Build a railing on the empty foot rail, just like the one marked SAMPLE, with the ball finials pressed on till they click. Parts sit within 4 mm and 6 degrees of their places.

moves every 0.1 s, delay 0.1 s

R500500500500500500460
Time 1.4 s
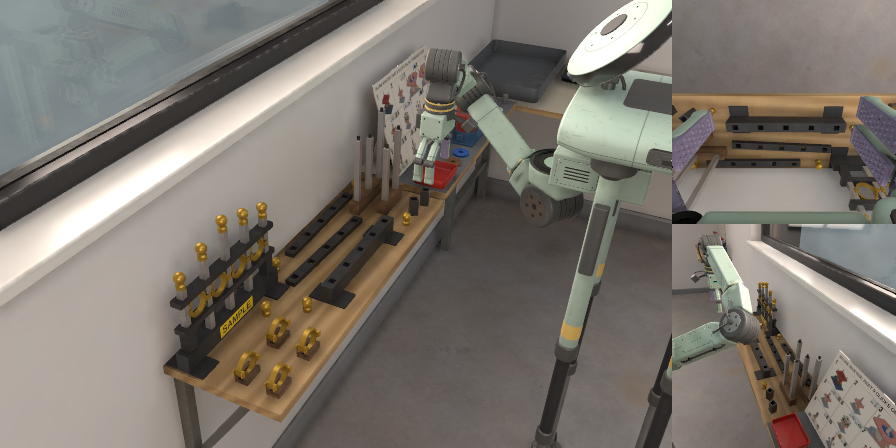C533 R554695605500600500454500411120e582677679

R501504506500500500460
R502510516500500500460
R503517527500504500460e526509521
R503521535500510500460e540506525
R504523538500515500460e541511525
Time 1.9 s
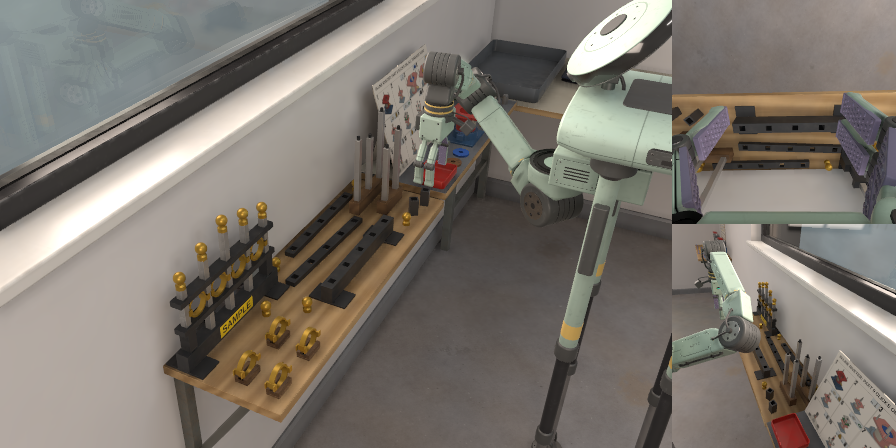C533 R555701615500600500448500414090e592680687

R504525541500518500460e547510523
R504527542500519500465e551508519
R505527544500519500500e548512517
R505527543500519500500e549509512
R504527543500519500500e549505507
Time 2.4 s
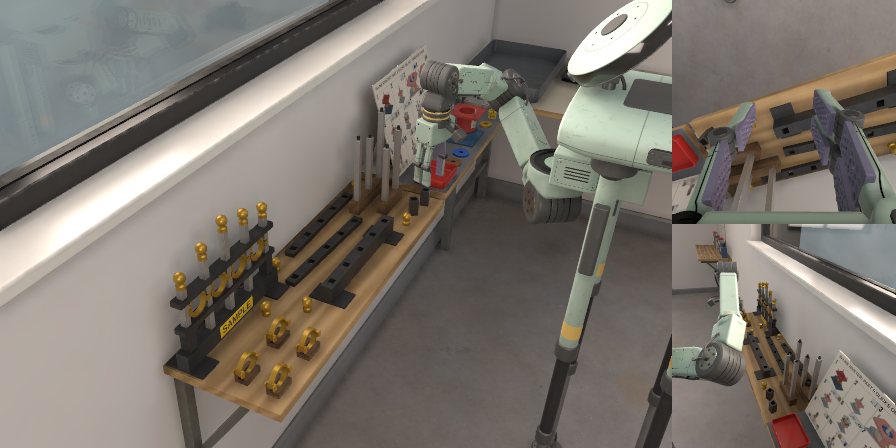C533 R557715637500600499423499436046e616686697

R505526543501519500500e543508505
R505525542501518500500e535515506
R504526542501518500500e537507501
R504527543501519500500e538499496
R505527543501519500500e533502496
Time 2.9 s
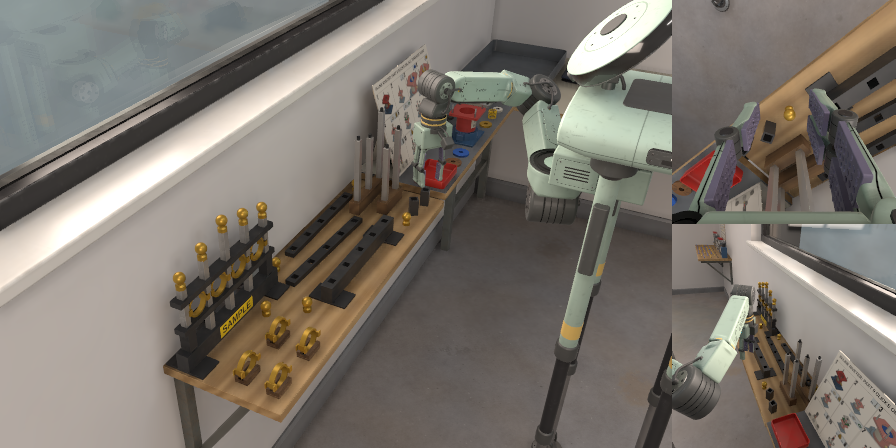C533 R559729660501600500406500466046e637690699

R504526543500518501500
R504526543500518501500
R504526543501519500500
R504526542501519500500
R504527543501519500500
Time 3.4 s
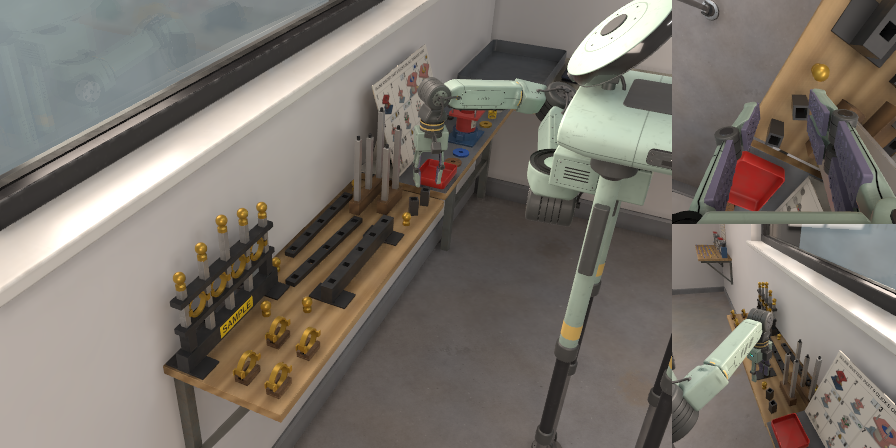C533 R561744682500600499400500500046e649697699

R504525540501517500500
R504522536501515500500
R503517528500510501500
R502512521
R501508513501501500500
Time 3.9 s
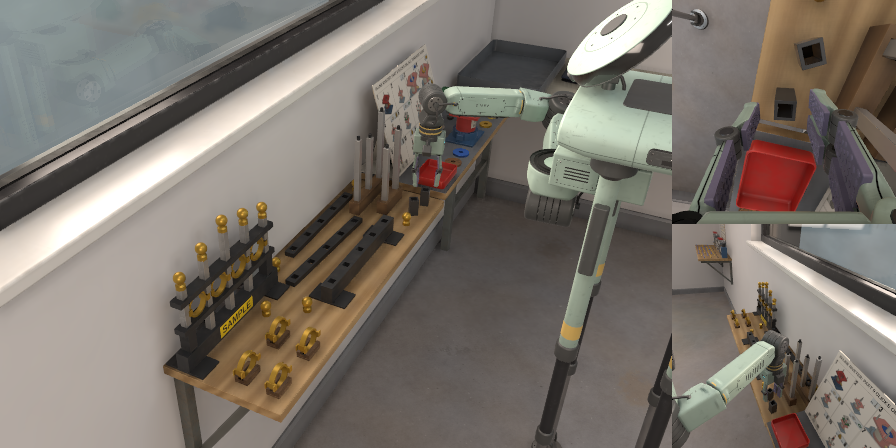C533 R563754699500600499402500521046e653703699

hold
hold
hold
hold
R500507499500502500500
R500514499500504500500
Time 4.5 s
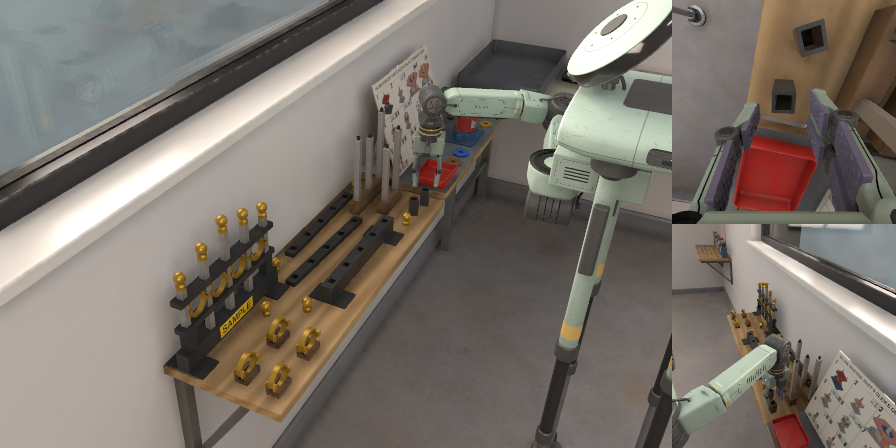C533 R563756700500600500403500522046e653703699

R500519499
R500519500
R500515500
R500510500
R500505500
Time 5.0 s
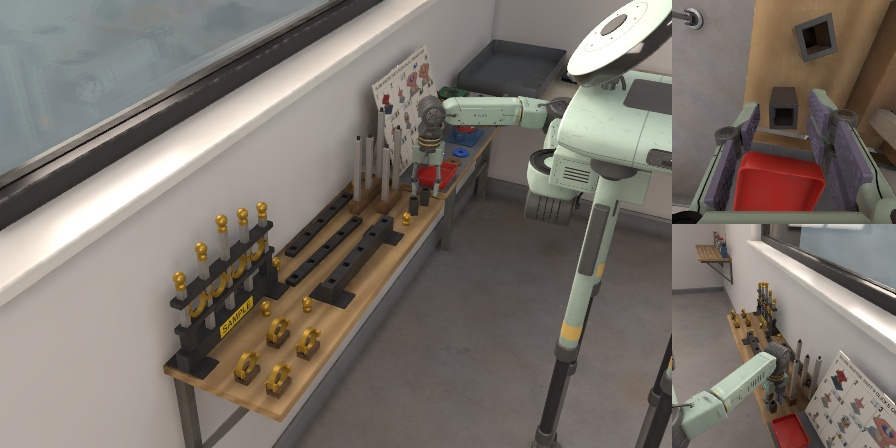C533 R563764700500600500403500525046e653707700

R500502500
hold
R500500500500501500460
R500500500500501500460
R500500500500500500460
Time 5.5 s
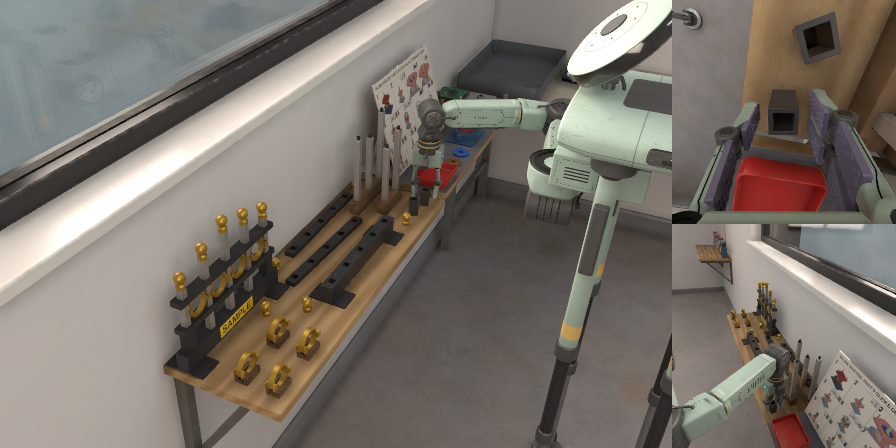C533 R563765700500600500403500526044e653707700

R500500500500500500460
R500499500500500500465
hold
R500500500
hold
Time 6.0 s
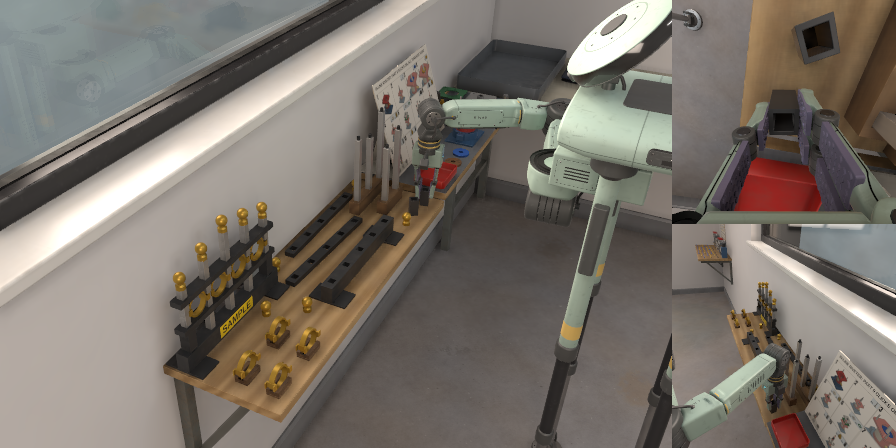C533 R563765700500600500403500526024e653707700

hold
hold
R499488499
R497475497
R491464490500501500500
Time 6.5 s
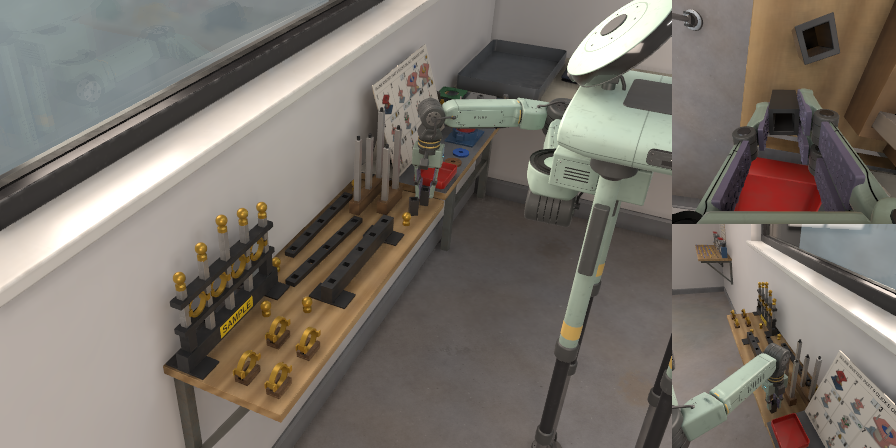C533 R562762700500600500403500526024e652705700

R484463481500503500500
R477469471500505500500
R473480463500507500500
R471491458500507500500
R470497455500507500500
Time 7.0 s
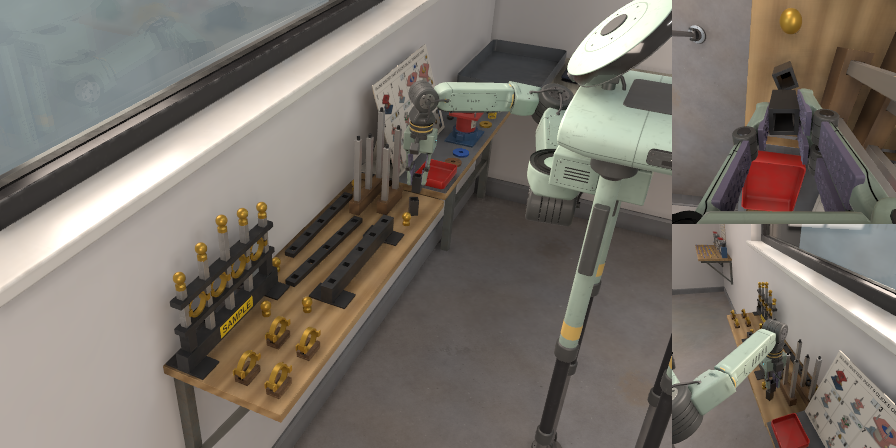C533 R552747686500600500406500534024e639694700

R469501457499506500500
R468503458499506501500
R468504460499506501500
R470503463500505501500
R477502473
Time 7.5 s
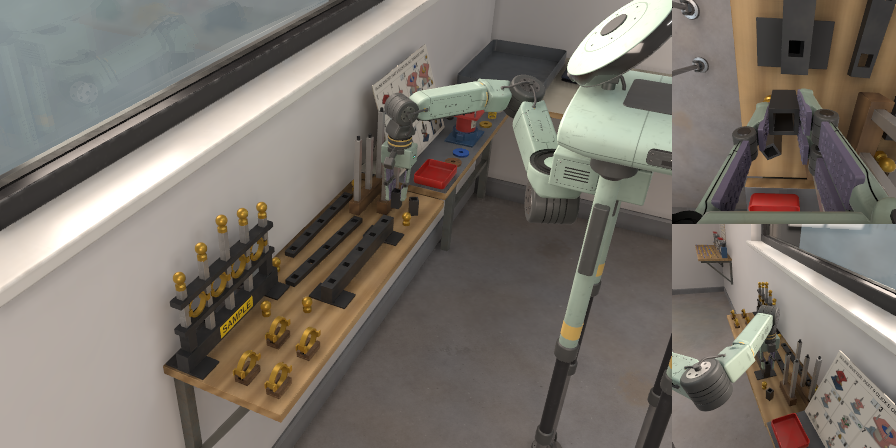C533 R536748664500600500410500544024e617690699

R485502483
R493501492499501500500
hold
hold
hold
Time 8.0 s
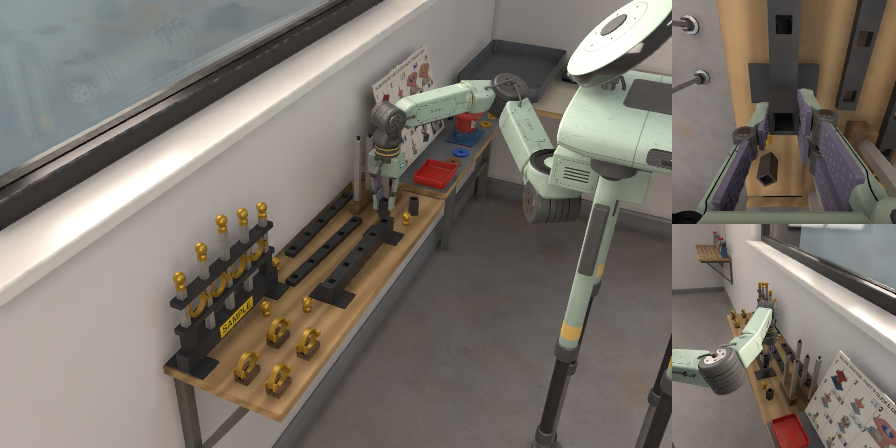C533 R531748657500600500411500546024e611689698

R501505501
R501509501500500501500
R501510501
R500508501
hold
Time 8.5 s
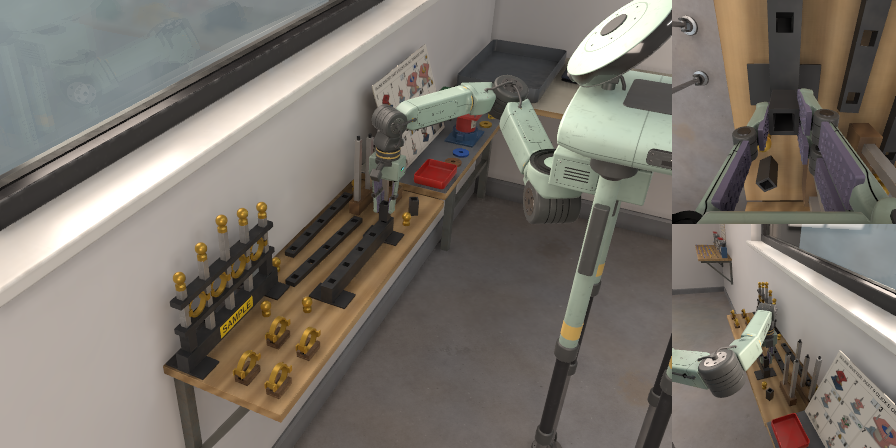C533 R531752658499600500411500546024e612691698

hold
hold
R500500500500500500515
hold
hold
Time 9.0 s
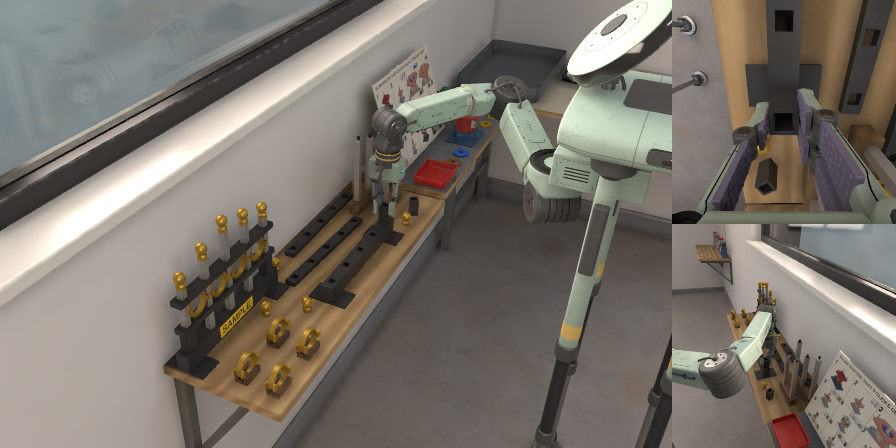C533 R531752658499600500411500546027e612691698

hold
hold
hold
R501495500
R501485500
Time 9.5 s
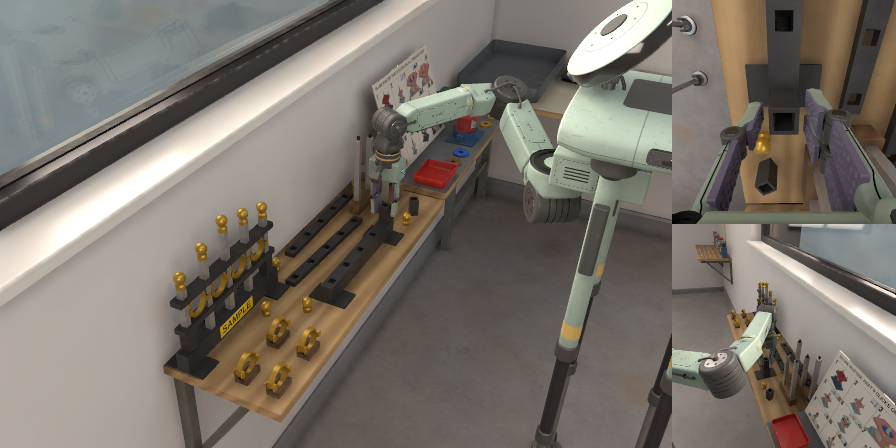C533 R531751658499600500411500546039e612691698

R502478503
R504480506501499500500
R509485511500495500500
R514490517500489500500
R520497523500485499507
